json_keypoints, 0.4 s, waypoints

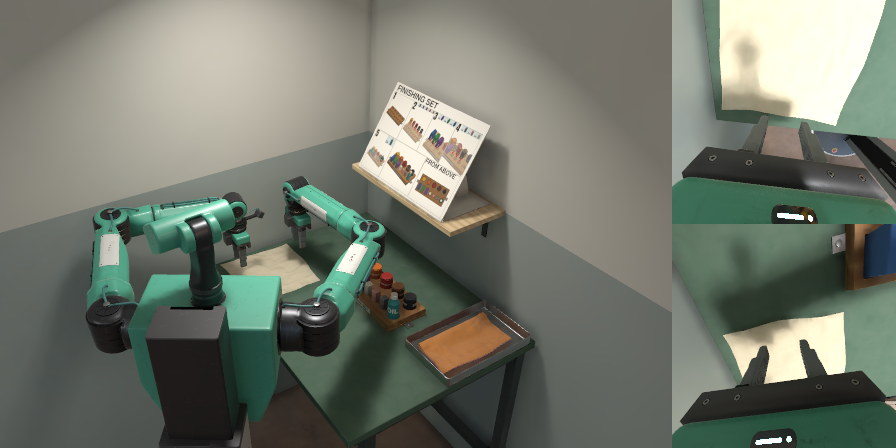R 741 -145 100, 0 0 -100, -86 -52 0, 46. L 628 43 100, 1 0 -100, -86 -51 0, 46. Base. Camera -1059 -337 1321, 84 3 -54, 3 -100 -1
{"right": {"points": [741.5, -145.0, 219.7, 769.5, -127.8, 99.7, 713.2, -161.8, 99.7]}, "left": {"points": [627.4, 43.8, 219.9, 599.8, 26.5, 99.8, 656.4, 60.0, 100.0]}, "base": [0.0, 0.0, 0.000]}

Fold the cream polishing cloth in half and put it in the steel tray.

{"right": {"points": [744.5, -142.8, 132.5, 772.3, -125.6, 12.4, 715.7, -159.2, 12.6]}, "left": {"points": [628.6, 48.5, 135.1, 601.0, 31.2, 15.1, 657.5, 64.7, 15.2]}}
